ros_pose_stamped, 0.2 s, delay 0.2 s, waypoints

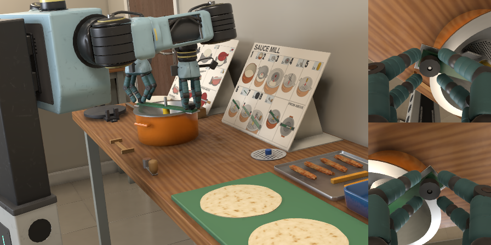R 471 25 128, 0 0 -100, -50 -86 0, 18, tips 19 -17 131, 19 17 131, -19 17 131, -19 -17 131. L 436 246 130, 0 -1 -100, 46 -89 1, 19, tips 19 17 131, 19 -17 131, -19 -17 131, -19 17 131. Base. Camera -517 -1231 490, 59 77 -25, 78 -62 -8
right_pose: {position: {x: 0.4711, y: 0.0247, z: 0.1284}, orientation: {x: -0.965, y: 0.262, z: 0.000, w: 0.002}}
right_gripper: {position: 0.0181}
right_thumb: {thumb_x: 0.0190, thumb_y: -0.0172, thumb_z: 0.1314}
right_index: {index_x: 0.0186, index_y: 0.0172, index_z: 0.1310}
right_middle: {middle_x: -0.0186, middle_y: 0.0171, middle_z: 0.1307}
right_ring: {ring_x: -0.0186, ring_y: -0.0174, ring_z: 0.1312}
left_pose: {position: {x: 0.4356, y: 0.2460, z: 0.1296}, orientation: {x: 0.971, y: 0.238, z: 0.001, w: 0.003}}
left_gripper: {position: 0.0185}
left_thumb: {thumb_x: 0.0186, thumb_y: 0.0173, thumb_z: 0.1311}
left_index: {index_x: 0.0186, index_y: -0.0174, index_z: 0.1310}
left_middle: {middle_x: -0.0186, middle_y: -0.0173, middle_z: 0.1311}
left_ring: {ring_x: -0.0186, ring_y: 0.0174, ring_z: 0.1312}
base: {forward: 0.0000, left: 0.0000, turn_left: 0.000}

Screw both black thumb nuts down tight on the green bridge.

right_pose: {position: {x: 0.4717, y: 0.0250, z: 0.1286}, orientation: {x: -0.969, y: -0.246, z: -0.002, w: 0.002}}
right_gripper: {position: 0.0184}
right_thumb: {thumb_x: 0.0190, thumb_y: -0.0174, thumb_z: 0.1315}
right_index: {index_x: 0.0186, index_y: 0.0178, index_z: 0.1311}
right_middle: {middle_x: -0.0186, middle_y: 0.0180, middle_z: 0.1313}
right_ring: {ring_x: -0.0186, ring_y: -0.0188, ring_z: 0.1310}
left_pose: {position: {x: 0.4359, y: 0.2456, z: 0.1295}, orientation: {x: 0.730, y: 0.684, z: -0.003, w: 0.002}}
left_gripper: {position: 0.0189}
left_thumb: {thumb_x: 0.0185, thumb_y: 0.0171, thumb_z: 0.1310}
left_index: {index_x: 0.0186, index_y: -0.0178, index_z: 0.1308}
left_middle: {middle_x: -0.0186, middle_y: -0.0180, middle_z: 0.1306}
left_ring: {ring_x: -0.0186, ring_y: 0.0177, ring_z: 0.1305}
base: {forward: -0.0002, left: 0.0009, turn_left: 0.000}
